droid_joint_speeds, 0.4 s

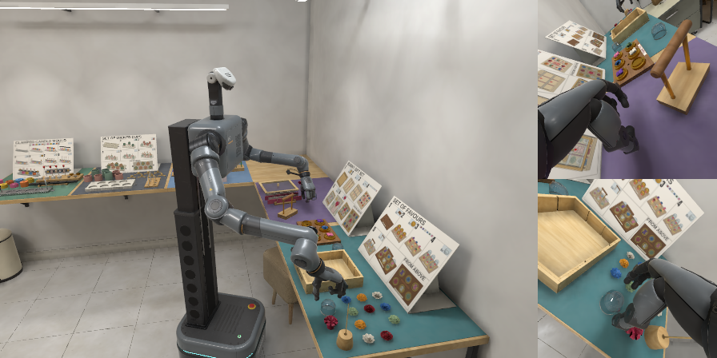R joints 24 44 -8 62 70 -60 -46, 615 -468 77, 0 -1 -100, 86 51 -1, 64, tips 17 6 124, 27 87 125, 6 87 125, -13 40 66. L joints -14 46 -2 109 73 -64 -52, 427 347 61, 0 0 -100, -56 83 0, 22, tips 17 -20 108, 26 -72 109, 6 -44 74, -13 -40 66. Torso joints 787. Base. Camera 652 -1449 871, -23 91 -35, 97 24 -1

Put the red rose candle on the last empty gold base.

[-0.01, 0.00, 0.00, 0.01, 0.00, 0.00, 0.00, 0.33, 0.000, 0.000, 0.000, 0.000, 0.000, 0.000, 0.000, 0.000, 0.000, 0.000, 0.000, 0.000, -0.30, -0.07, 0.28, 0.05, -0.21, 0.24, 0.42, 0.77, 0.000, 0.000, 0.000, 0.000, 0.000, 0.000, 0.000, 0.000, 0.000, 0.000, 0.000, 0.000, 0.000, 0.000, 0.000, 0.000]
